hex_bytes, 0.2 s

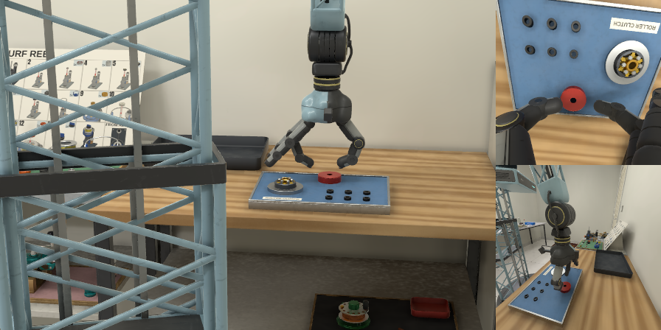R 174 521 1817, 0 100 0, -99 0 11, 51, tips 0 -38 160, 30 125 157, 0 36 163, -30 124 157. Camera 580, 0 28 96, 100 1 0

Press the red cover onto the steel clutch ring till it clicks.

7A57A78498047FE860A94800800800800800800800800800800800800
